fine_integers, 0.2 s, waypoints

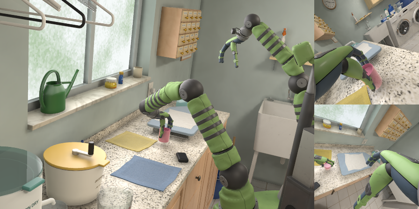R 521 21 515, 0 0 -100, 100 0 0, 118, tips 15 -28 141, 23 110 144, 6 110 144. L 656 278 85, 17 -29 -94, -47 82 -34, 63, tips 15 -3 147, 24 -81 144, 5 -80 144. Camera -1034 1167 792, 86 -42 -28, -41 -91 11
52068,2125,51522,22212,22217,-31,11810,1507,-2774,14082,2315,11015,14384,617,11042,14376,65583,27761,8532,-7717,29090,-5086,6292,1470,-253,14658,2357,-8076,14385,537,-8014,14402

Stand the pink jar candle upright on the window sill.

52096,2192,58209,22214,22215,-18,11810,1507,-2774,14083,2316,11015,14384,617,11042,14376,65555,27880,15360,-7902,29007,-5088,4862,1518,-1985,14865,2229,-6607,14144,561,-7042,14167
